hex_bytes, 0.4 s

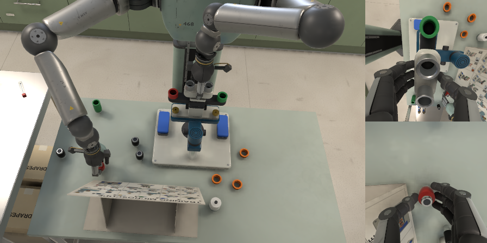R -274 1141 513, 0 100 1, 4 -1 100, 30, tips 0 -24 145, 23 18 146, 0 24 147, -23 19 146. L 101 874 703, -2 100 0, -5 -1 -100, 41, tips 0 30 144, 23 -29 146, 0 -29 146, -23 -29 146. Base. Camera 1182, 4 84 54, 100 -5 0

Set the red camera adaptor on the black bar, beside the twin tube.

800800800800800800E158008008008008008008008008008008008007FF7FC83E800800800C9B800800800800800800800800800800800800800800800
